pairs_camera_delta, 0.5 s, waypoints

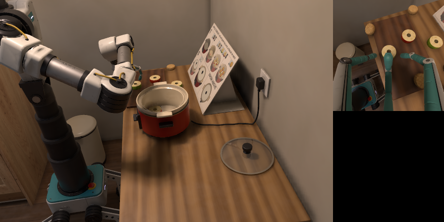R -180 -145 1484, 20 41 89, 75 53 -41, 79, tips 0 -47 200, 41 24 200, 38 -22 122. Camera 807, -9 -81 -58

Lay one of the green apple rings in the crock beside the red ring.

position x=+13 y=+25 z=+53 rotation rx=+0.0 ry=+0.0 rz=-0.1 grip=-1 index index_x=+0 index_y=+0 index_z=+0 middle middle_x=+0 middle_y=+1 middle_z=+0
